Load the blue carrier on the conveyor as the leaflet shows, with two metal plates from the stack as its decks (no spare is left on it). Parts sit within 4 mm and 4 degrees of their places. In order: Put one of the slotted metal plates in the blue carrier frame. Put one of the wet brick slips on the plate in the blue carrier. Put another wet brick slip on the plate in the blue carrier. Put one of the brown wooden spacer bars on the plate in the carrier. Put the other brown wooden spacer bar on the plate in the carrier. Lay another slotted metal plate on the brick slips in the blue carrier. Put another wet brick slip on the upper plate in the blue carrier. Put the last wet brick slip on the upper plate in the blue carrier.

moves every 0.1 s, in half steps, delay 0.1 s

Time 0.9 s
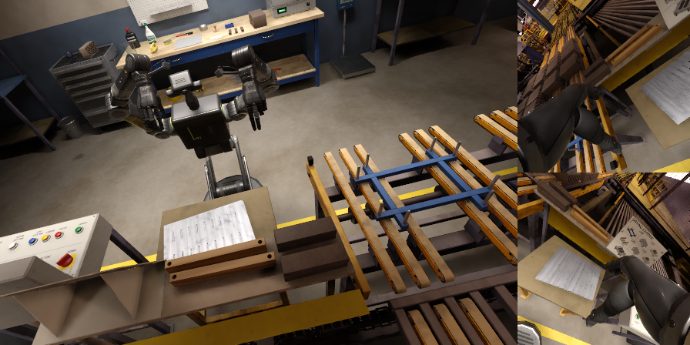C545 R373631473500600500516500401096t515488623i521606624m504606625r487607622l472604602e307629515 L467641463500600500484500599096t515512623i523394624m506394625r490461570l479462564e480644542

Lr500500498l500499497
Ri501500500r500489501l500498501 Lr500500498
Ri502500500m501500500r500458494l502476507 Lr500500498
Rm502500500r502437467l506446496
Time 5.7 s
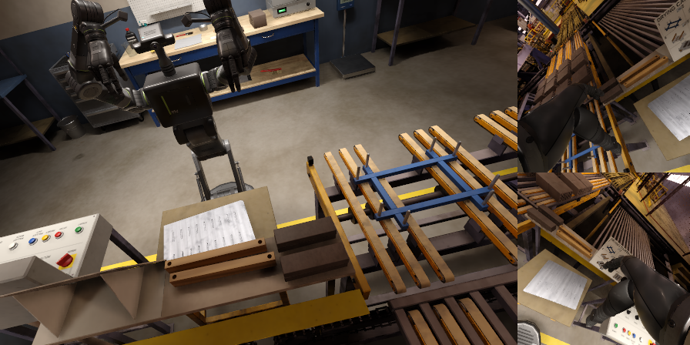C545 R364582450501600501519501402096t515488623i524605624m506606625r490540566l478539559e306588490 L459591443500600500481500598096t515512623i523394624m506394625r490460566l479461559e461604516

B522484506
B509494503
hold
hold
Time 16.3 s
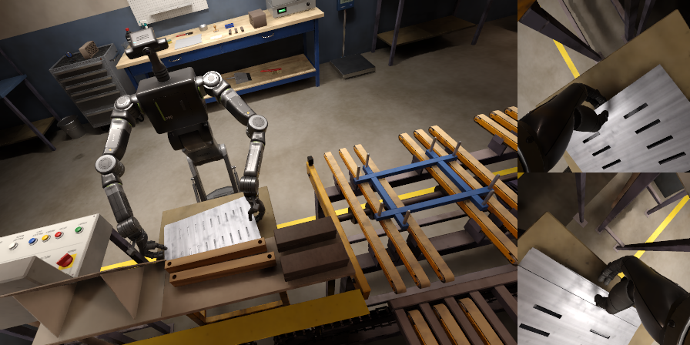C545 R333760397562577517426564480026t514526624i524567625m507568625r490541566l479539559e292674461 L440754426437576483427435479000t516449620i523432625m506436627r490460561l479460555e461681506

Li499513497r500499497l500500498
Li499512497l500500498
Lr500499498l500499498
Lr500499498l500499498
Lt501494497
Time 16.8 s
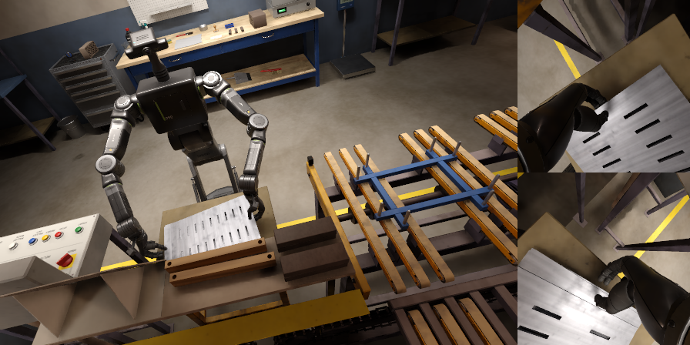C545 R333760397562577517426564480026t514526624i524567625m507568625r490541566l479539559e292674461 L440752426437576483427435479000t516449620i523433625m506437626r490459557l478459552e462680506

Lr500499499l500499499
R497496505
Lr499499499
Lm500514493
hold
Lr500499500
Lt500495498
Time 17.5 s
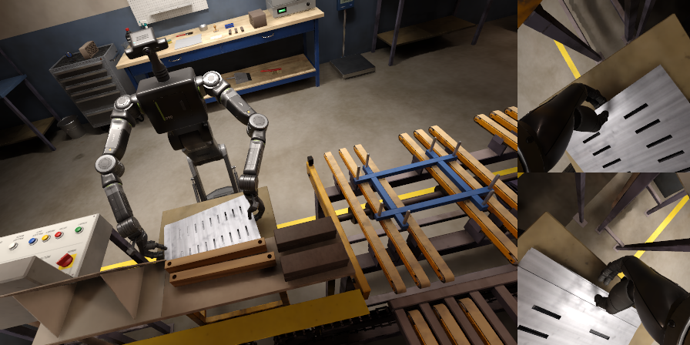C545 R333760397562577517426564480026t514526624i524567625m507568625r490541566l479539559e292674461 L440752426437576483427435479000t516449620i524433625m507437626r490457556l478458551e462680506

L496490501
L485490498
L471490494
L460490492
L453490490
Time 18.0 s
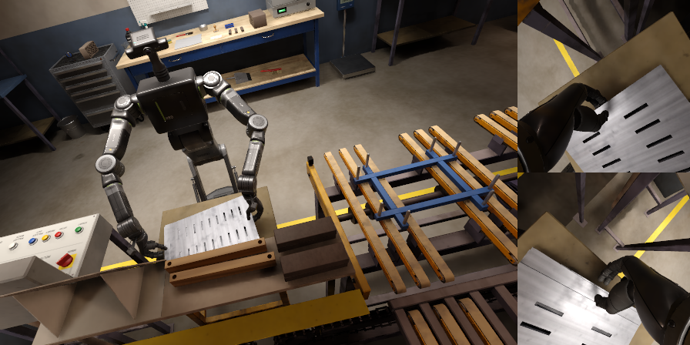C545 R333760397562577517426564480026t514526624i524567625m507568625r490541566l479539559e292674461 L437752425437576483427435479000t516449620i524433625m507437626r490457556l478458551e461680506

L453490490
L451490492
L453490492
Rt501504500i500495500m500495500 L458490492
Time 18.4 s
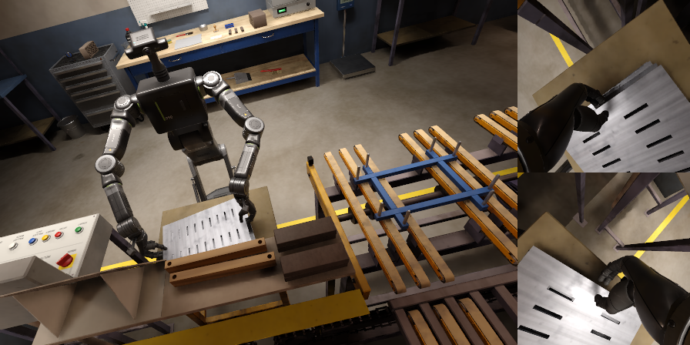C545 R333760397562577517426564480026t514526624i524567625m507568625r490541566l479539559e292674461 L428752423437576483427435479000t516449620i524433625m507437626r490457556l478458551e456681503

L464490492
Ri500499500m500495500 L474492498
R501492504t500503500i499499499m500495500 L485492500
Rm500497500 Lt500497499m498515493
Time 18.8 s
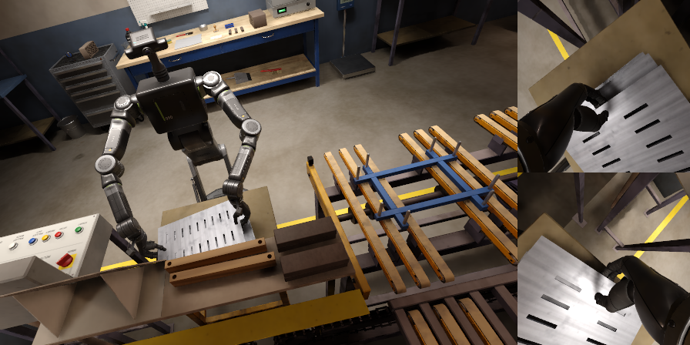C545 R332760397562577517426564480021t515530624i524569626m507563626r490541566l479539559e292674461 L423752421438576483426435479000t516449620i524433625m507437626r490457556l478458551e453682500

R504490505t500503500m500499499
Ri500498500
R503488503t500503501
R503488503
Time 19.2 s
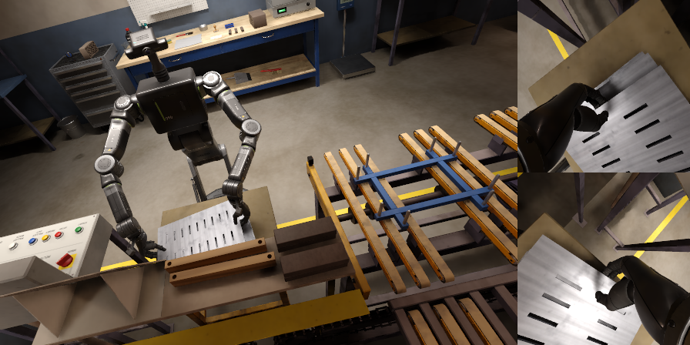C545 R332760397562577517426564480020t515533624i524571626m507564626r490541566l479539559e291673461 L423752421438576483427435479000t516449620i523433625m506437626r490457556l478458551e453682500

R503488503t500503500i499497499m499498499
R503488503t500505500
Rt500505500m499498499
Rt500504500i500497499
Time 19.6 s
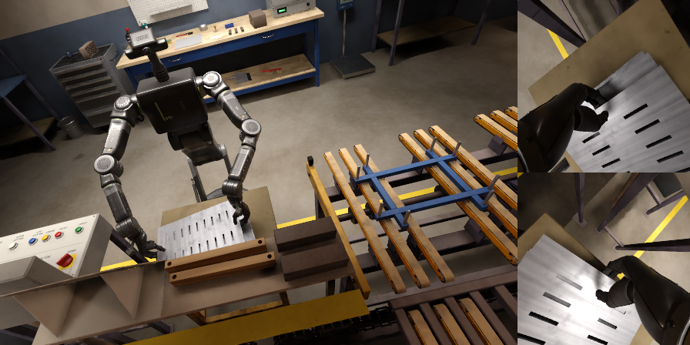C545 R332760397562577517426564480017t515537625i524573626m506566626r490541566l479539559e291673461 L422752421438576483427435479000t516449620i523433625m506437626r490457556l478458551e453682500

Rt500505499i500498499
Rt500507497i499494499m500494498r500500499
R501488504t501513494i499489498m500490496r500500497l500500497 L497490503
R501474504t502517492i498485497m500486494 L497482503
R503456503t501513494r500500497l501500497e489472491 L497474503
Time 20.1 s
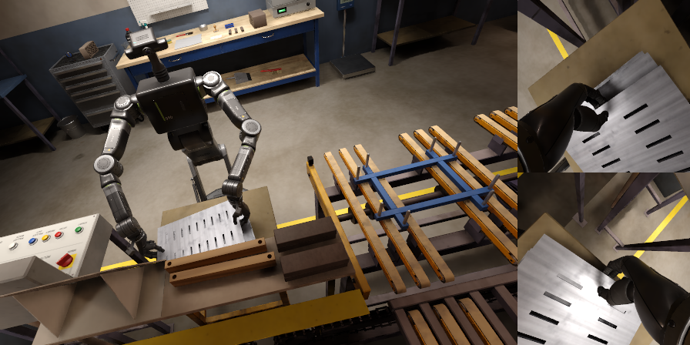C545 R332759397562576517426564481009t516546622i524573625m507567626r490541564l479539558e290673461 L422752421438576483427435479000t516449620i523433625m506437626r490457556l478458551e453682500

R504440501t501509496i498485497m499485494r500500497l501501498 L499464504
R505428503l501501498 L500456506t501498499m500516492e508480493
R507402508r500500497l500500498 L502434508499502498500m500517491e515472495
R510378512498502501500t502508497l500500498 L507412508499504498500e522464495
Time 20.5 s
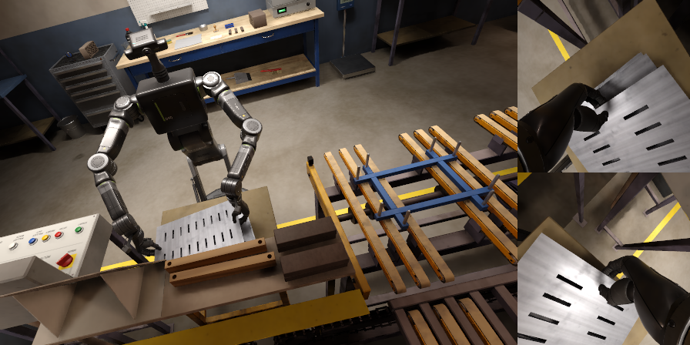C545 R332753398563576517426565481006t515548621i524571625m507567626r490541561l479540555e286668461 L422748421438576483426435479000t515449620i524433625m506436627r490457556l478458551e454680500

R513370515t502507497r500500497l500500498 L509394510m498516492e524458497
R514376519498502501500t502506498m499484493l500501498 L510390512500504500500e524456497
R515380521r499501498 L510390512e519456494
R516382518501502502500i499488497l500501499 L512390511501504497500m499517491e517454493
